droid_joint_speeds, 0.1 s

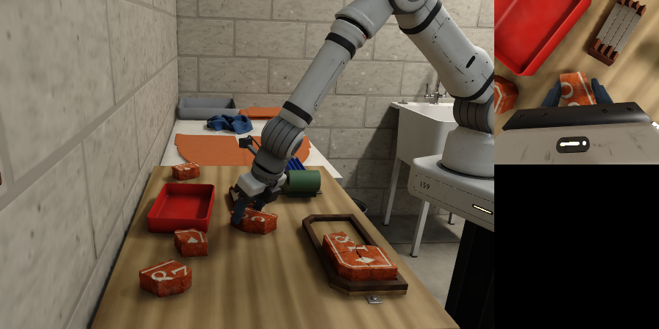R joints 6 46 101 -47 31 106, 632 -149 32, 12 -39 -91, -95 -31 0, 57. Torso joints 557. Base. Camera 1018 586 436, -44 -84 -32, -89 45 3

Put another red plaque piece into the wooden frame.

[0.00, -0.19, 0.05, 0.16, 0.09, -0.19, 0.60, 0.001, 0.000, 0.000, 0.00]
